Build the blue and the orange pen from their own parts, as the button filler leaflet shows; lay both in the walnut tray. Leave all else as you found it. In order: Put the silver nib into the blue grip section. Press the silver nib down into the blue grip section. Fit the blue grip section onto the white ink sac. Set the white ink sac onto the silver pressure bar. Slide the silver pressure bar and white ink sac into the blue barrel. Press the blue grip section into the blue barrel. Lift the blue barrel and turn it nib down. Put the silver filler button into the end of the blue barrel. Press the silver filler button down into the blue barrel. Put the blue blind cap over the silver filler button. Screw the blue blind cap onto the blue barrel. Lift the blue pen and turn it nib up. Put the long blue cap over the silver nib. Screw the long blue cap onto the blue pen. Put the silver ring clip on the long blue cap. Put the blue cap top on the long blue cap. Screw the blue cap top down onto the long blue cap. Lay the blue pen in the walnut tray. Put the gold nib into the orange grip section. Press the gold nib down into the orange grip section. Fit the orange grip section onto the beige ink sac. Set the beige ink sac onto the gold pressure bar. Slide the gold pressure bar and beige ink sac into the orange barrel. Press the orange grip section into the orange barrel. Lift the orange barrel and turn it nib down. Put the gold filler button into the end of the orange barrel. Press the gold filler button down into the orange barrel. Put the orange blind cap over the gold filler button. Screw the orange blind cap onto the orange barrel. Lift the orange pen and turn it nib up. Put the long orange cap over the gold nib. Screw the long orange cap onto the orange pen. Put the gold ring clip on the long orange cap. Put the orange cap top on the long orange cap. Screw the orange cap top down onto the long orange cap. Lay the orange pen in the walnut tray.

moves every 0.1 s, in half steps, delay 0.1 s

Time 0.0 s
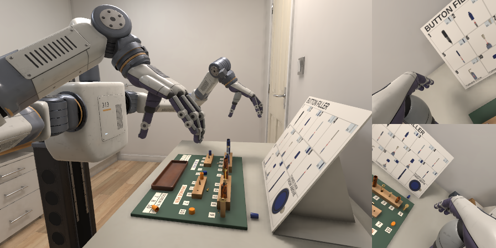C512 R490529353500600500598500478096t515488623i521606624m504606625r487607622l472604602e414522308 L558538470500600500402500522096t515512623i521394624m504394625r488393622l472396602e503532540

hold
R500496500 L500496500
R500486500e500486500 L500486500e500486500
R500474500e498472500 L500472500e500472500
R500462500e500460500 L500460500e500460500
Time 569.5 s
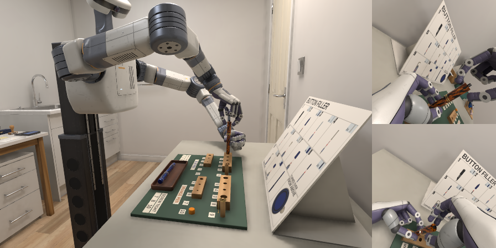C512 R540543459497600501596504473022t515529624i524565626m506565625r490540566l479539559e487471391 L541563460442499418419492558009t515466624i524443626m505442625r490457556l478459551e511510560

R500500500504402499500e468504441
R500500500504414499500e475496460
R502500500504440499500
R504498499502472498500 Lt502477492m501511494
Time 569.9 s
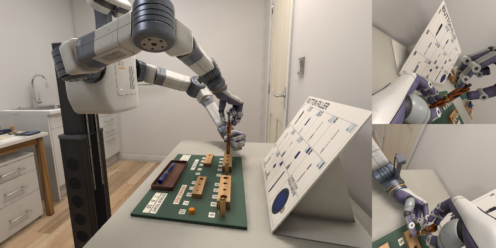C512 R540544459496600500590503542022t515529624i524565626m506565625r490540566l479539560e481471378 L541563460442499418419492558009t515466624i524443626m505442625r490457556l478459551e511510560

hold
R500500500
hold
hold
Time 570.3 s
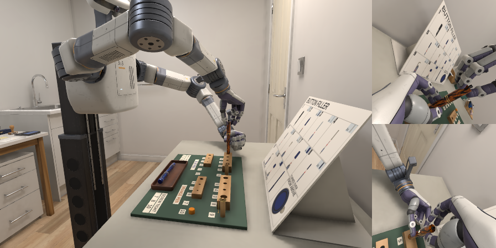C512 R540543459497600501584502553022t515529624i524565626m506565625r490540566l479539560e480472377 L541563460442499418419492558009t514467625i524444626m507442625r490457556l478459551e511510560

R500500500500498500500
R496500501498486498500
R493500503499470494500
R494502501499452496500 Lt504476491
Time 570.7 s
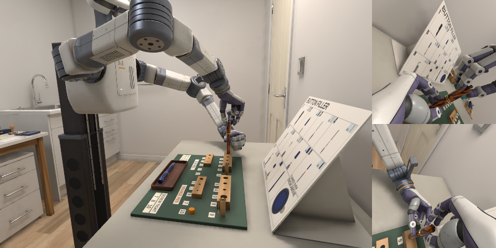C512 R540543459498600500582502557022t515529624i524565626m506565625r490540566l479539560e480472376 L541563460442499418419492558009t514467625i524444626m507442625r490457556l478459551e511510560

R498502500500440498500
R502500500500432500500
R502500500500428500500
R500500500500420500500
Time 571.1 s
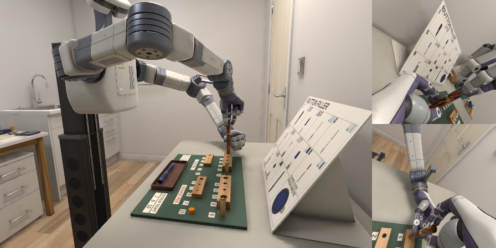C512 R539543459500600499553501585022t515529624i524565626m506565625r490540566l479539560e479478374 L541563460442499418419492558009t515467625i524444626m507442625r490457556l478459551e511510560

R498500500500414500500
R500500500500404500500
R500502502500394500500e541530581
R500502502500388500500
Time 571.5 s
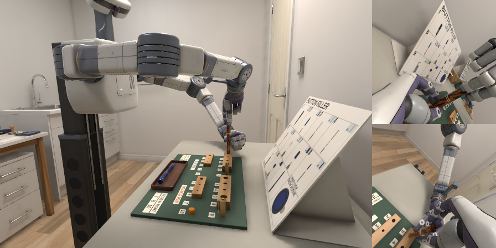C512 R539543459500600499494501600022t515529624i524565626m506565625r490540566l479539560e484490381 L541563460442499418419492558009t515467625i524444626m507442625r490457556l478459551e511510560

R500500502500386500500
R500500502498386500500e538492629
R500500500498394500500
R502498500498432500500
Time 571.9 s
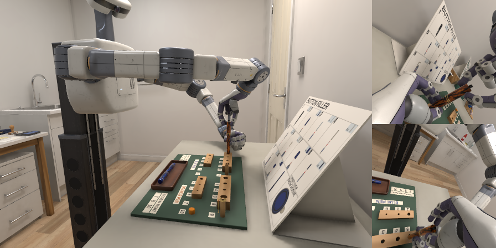C512 R539544459500600501424500565022t515529624i524565626m506565625r490540566l479539560e493492404 L541563460442499418419492558009t515467625i524444626m507442625r490457556l478459551e511510560

R502498498496474499500
R501500496
Rt500504501i500494500m501496501
hold
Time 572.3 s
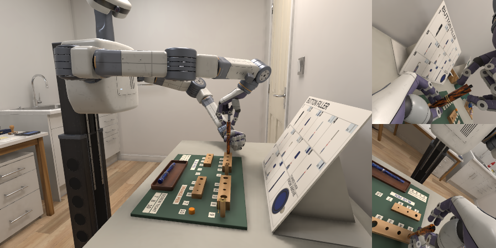C512 R539543459500600500408500538022t515529624i524565626m506565625r490540566l479539560e494491415 L541563460442499418419492558009t515467625i524444626m507442625r490457556l478459551e511510560

Rt500504500i500494500m500495500
Rt500501500i500494500m500494500
Ri500494500m500494500
Ri499499500m500495500
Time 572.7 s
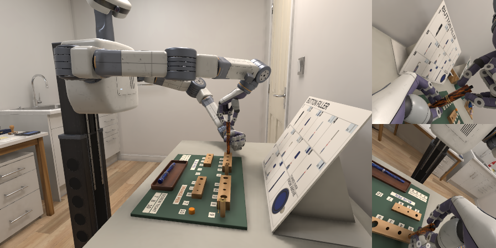C512 R539543459500600499408500538013t515531625i524559626m506560625r490540566l479539560e494491415 L541563460442499418419492558009t515467625i524444626m507442625r490457556l478459551e511510560

Rt500501499i499500499m500494499 Lt505476490m498510495
Rt500505499i499496499m500499500
Rt501509498i499493498m500498499r500500499l500500499
Rt501512497i499492498m499498498r500500497l501500497
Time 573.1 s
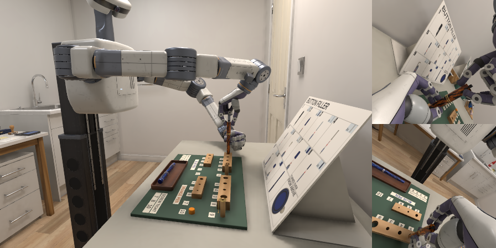C512 R539543459500600499408500539011t515530625i524557626m507554626r490540566l479539560e494491415 L541563460442499418419492558009t515466624i524444626m506442625r490457556l478459551e511510560

R500500500500508500500m499497498
R500500500500542500500r500500497l501501497e495500453
R500502498500580498500m500498499r500500497l501500497
R501500496502600498500i498492497r500500497
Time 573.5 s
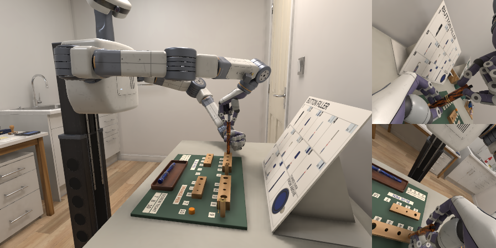C512 R539543460500600499413501549008t514532625i524556626m506554625r490540563l479539557e494491411 L541563460442499418419492558009t515466624i524444626m506442625r490457556l478459551e511510560

R499498496502604500500t503512497m500497498r500500497l500500498e464504384
R498498500502606500500t504513496i498492497m500496498r500500497l500500498
R500500502502606498500t504514496l500500498e456478401
R500500502502604498500r500501498l500501498
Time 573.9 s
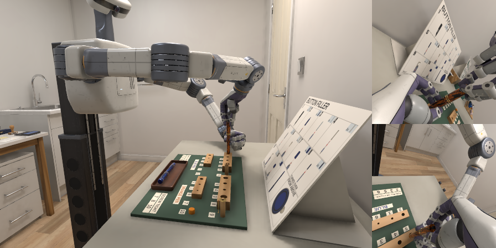C512 R539543459500600499468501595008t513532625i524556626m506554624r490540560l479540554e487491388 L541563460442499418419492558009t515466624i524444626m506442625r490457556l478459551e511510560

R498498500502600498500i498492497e466448441
R498498500502586498500t505513496r500501498e475432464
R498498502502574498500
R500500502502568500500r499501499l500501499
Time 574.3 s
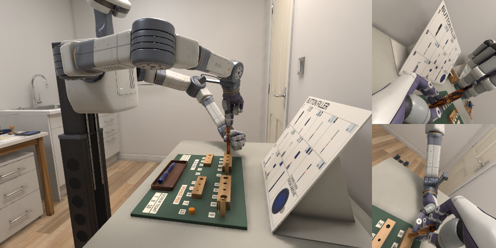C512 R539543459500600499537501593008t513532624i525556626m506554625r491541557l479540552e480481375 L540563460442499418419492558009t515467624i524444626m506442625r490457556l478459551e511510560

R500500502500566500500
R498500500500564500500e501468510
R498500502500566500500i497491497r500502499
R500500500500572500500
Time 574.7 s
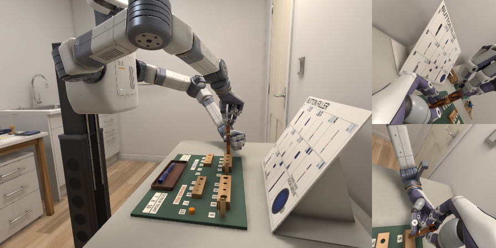C512 R539544459500600499576501566008t514532624i525556626m506554625r490542556l478541551e479470376 L540563460442499418419492558009t515467624i524444626m506442625r490457556l478459551e511510560

R500500500498582500500
R500500502498590498500
R501500504498598498500
R502498502500602500500e537500578
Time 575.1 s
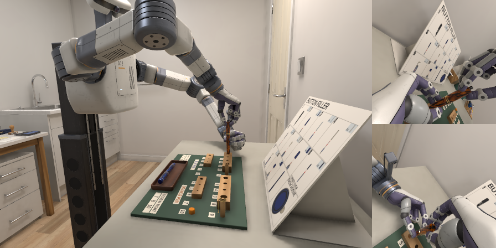C512 R539544459500600500599500514008t514533624i524557626m506554625r490543556l478541551e483470382 L540563460442499418419492558009t515467624i524444626m506442625r490457556l478459551e511510560

R500498502500606500500
R500498502498606500500e533508592
R500500502498606500500
R500500502498592500500t503508498i499493498m500497499
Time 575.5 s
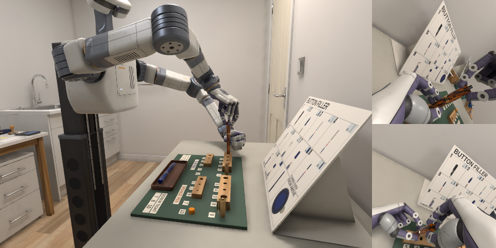C512 R539543459500600501576500435008t514533624i524557626m506554625r490543556l478541551e491472403 L541563460442499418419492558009t515467624i524444626m506442625r490457556l478459551e511510560

R498498502498554502500t501502500i500498500m500499500
R498498500t500498500i500501500m500502500
Rt500497500i499503500m500504500
Rt500494500i500508499m500509500r500499501l500500501
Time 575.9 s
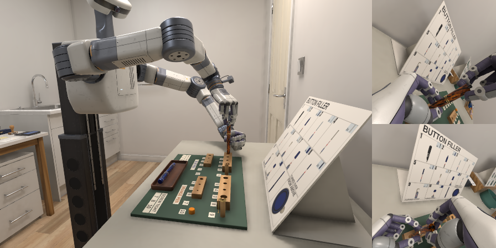C512 R539543459500600500550500414010t514531625i524558627m506555625r490543556l478541551e493475408 L541563460442499418419492558009t515467624i524444626m506442625r490457556l478459551e511510560

Ri500510499m500510500r500498504l500499503
Rt501499500i499507498
R500500500t501502500i499501499m500502500r500499506l501498506
R500500500500488500500i500498500l500500503
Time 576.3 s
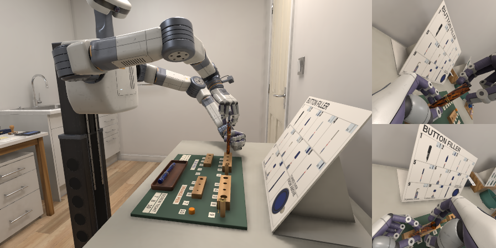C512 R539543459500600500551500414025t514526625i524567626m506565625r490541559l478541553e493475408 L541563460442499418419492558009t515466624i524443626m506442625r490457556l478459551e511510560

R500500498500448500500r500500502l500500503e489480462
R500500498500410500500r500500502l500500502
R498500498500392500500i500499500r500500502e472476415
R498500500502388500500
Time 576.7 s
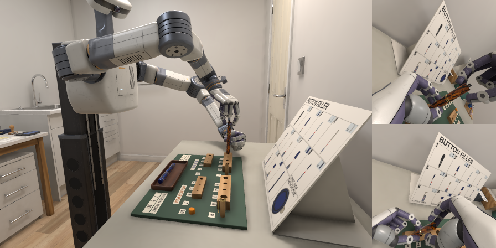C512 R540543459500600499577500436022t515529625i524565626m506565625r490541563l478540557e491472401 L541563460442499418419492558009t515466624i524443626m506442625r490457556l478459551e511510560

R500500500502390500500r500500502l501500501e462492412
R500500500500394500500
R500498500500402498500r500499501e465500434 Lt503477492
R498500500502412500500l500499501e474492458
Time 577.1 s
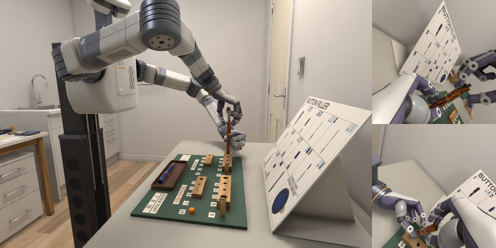C512 R539544459500600499598501519022t515529625i524565625m506565625r490541566l479540559e482470381 L541563460442499418419492558009t516466624i524443626m506442625r490457556l478459551e511510560

R502498500502436500500
R504498501502470500500
R502500500
hold
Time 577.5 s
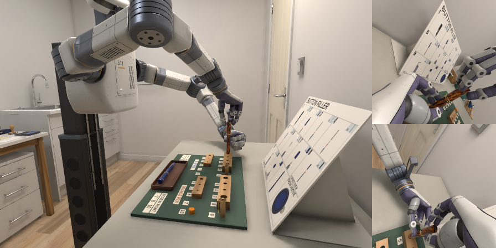C512 R539543459500600499585500553022t515529625i524565625m506565625r490540566l479539560e480469378 L541563460442499418419492558009t515467624i524443626m506442625r490457556l478459551e511510560

hold
R500500498500498500500
R503500496502486502500
R505500497503470505500
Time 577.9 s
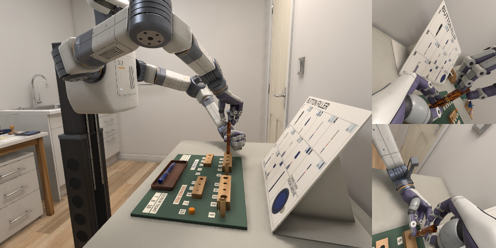C512 R539543459499600500582501557022t515529625i524565625m506565625r490540566l479539560e479469377 L541563460442499418419492558009t515467625i524443626m506442625r490457556l478459551e511510560

R505500497504454503500
R502500498504442501500
R500500498502434500500
R500502500502428498500
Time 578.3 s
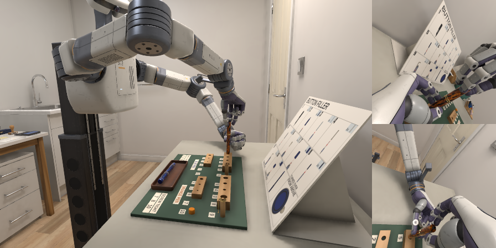C512 R540543459498600501559500580022t515529625i524565625m506565625r490540566l479539560e479474375 L541563460442499418419492558009t515467625i524443626m506442625r490457556l478459551e511510560

R500502500502422498500
R500502502502416498500
R500500502502404498500
R500500500502394498500e543528583
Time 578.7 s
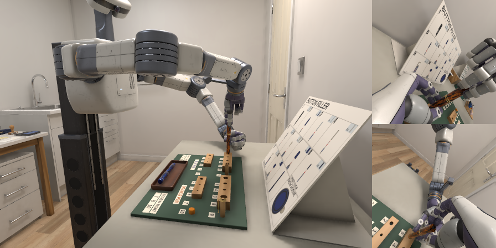C512 R540543459498600502506499600021t515529625i524565625m506565625r490540566l479539560e482488378 L541563460442499418419492558009t515467625i524443626m506442625r490457556l478459551e511510560

R500500500502388498500
R500500502503386496500
R500500502501386496500e541494633
R500500500500392498500
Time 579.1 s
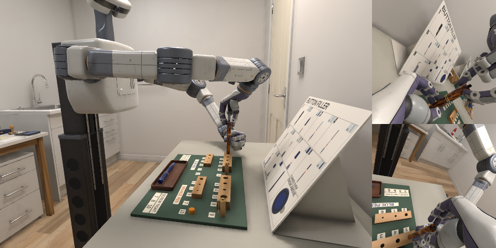C512 R540543459498600503432496573021t515529625i524565625m506565625r490540566l479539560e491493398 L541563460442499418419492558009t515467625i524443626m506442625r490457556l478459551e511510560

R500498500498428500500
R500498500498468500500
hold
Rt500506500i500495500m500496500
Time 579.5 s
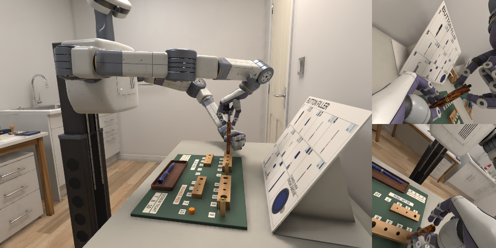C512 R540543459497600503408496538021t515529625i524565625m506565625r490540566l479539560e494491416 L541563460442499418419492558009t515466625i524443626m506442625r490457556l478459551e511510560

hold
Rt500506500i500494500m500496500 Lt503476491m499509496
Ri500494500m500495500
Rt500500499i500499499
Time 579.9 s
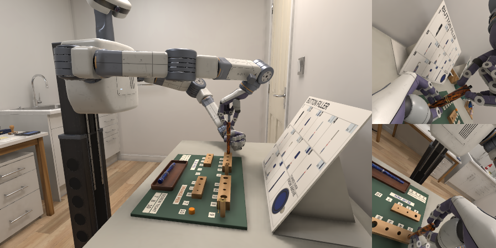C512 R540543459497600502408497538012t515533625i524560626m506560625r490540566l479539560e494491417 L541563460442499418419492558009t514466624i524443626m506442625r490457556l478459551e511510560

Rm500495500
Rm500495500
Rt500502500m500500499
Rt501507499i499497500m500499499l500501499
